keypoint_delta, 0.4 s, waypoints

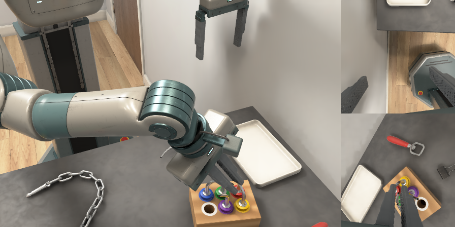R 120 539 418, 49 86 15, -60 46 -66, 11. L 139 502 882, 0 100 0, -85 0 -53, 128. Camera 663, 0 65 76, 100 1 0

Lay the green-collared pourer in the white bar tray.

R500501500495504493507494507 L500500500500500500499500500
